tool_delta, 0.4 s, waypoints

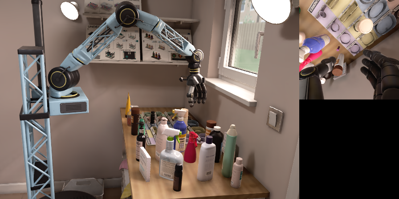R 298 385 1451, 10 99 -5, 58 -2 81, 77, tips 0 -51 176, 30 49 178, 0 50 178, -30 49 178. Camera 644, 1 25 97, 100 -4 0

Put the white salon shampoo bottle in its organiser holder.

R402447532502489500501t500499500i500500500m500500500r500501500
